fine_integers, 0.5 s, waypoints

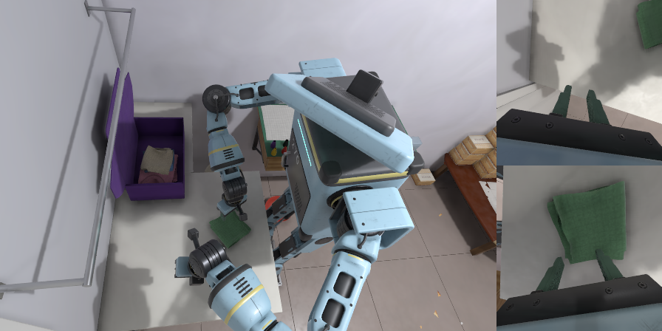R 283 1 38, -1 0 -100, 82 57 -1, 60. L 447 267 210, 26 -8 -96, -97 0 -26, 30. Base. Camera 419 498 1139, -18 -54 -82, -98 12 13
28288,59,3848,-14576,-27703,171,6038,44669,26740,21034,-21035,21291,-3663,2987,0,0,0

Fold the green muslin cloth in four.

28905,991,5848,-14592,-27687,194,5039,44631,26709,21046,-21130,21296,-3668,2987,6,-8,1
